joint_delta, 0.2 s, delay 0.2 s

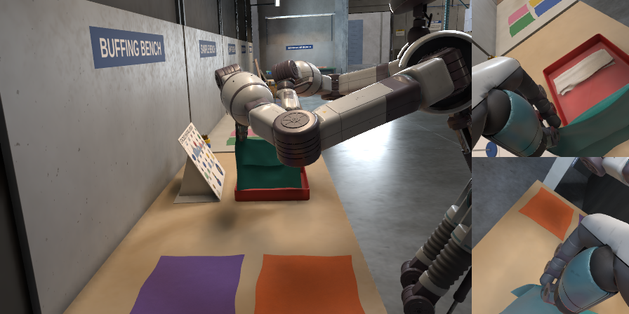R joints 96 39 -71 118 100 -71 -28, 525 30 278, 0 -1 -100, -23 97 0, 0, tips 21 51 152, 30 67 154, 6 65 153. L joints 89 41 -58 100 90 -75 -24, 708 76 280, 0 0 -100, -23 97 0, 0, tips 22 -51 151, 30 -69 154, 6 -66 152. Torso joints 490. Base. Camera 208 1539 586, 33 -91 -24, -94 -33 -5

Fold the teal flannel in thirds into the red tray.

R491555515503532486449500t502514495i500490496m500499499 L513449484481472506530500t502488495i499510497m500500500 B500500500
